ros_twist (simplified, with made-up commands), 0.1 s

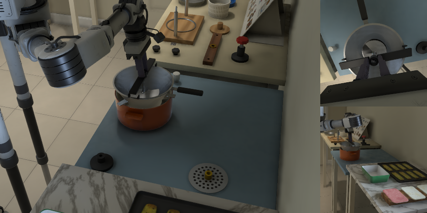R 575 -14 185, 13 -5 -99, -37 -93 0, 26. Base. Camera 529 -1112 905, 7 78 -62, 100 -9 0

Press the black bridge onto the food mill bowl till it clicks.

twist: {linear: {x: 0.006, y: -0.001, z: -0.039}, angular: {x: 0.00, y: 0.00, z: 0.04}}
gripper: {position: 0.000}
cmd_vel: {linear: {x: 0.000, y: 0.000}, angular: {z: 0.00}}
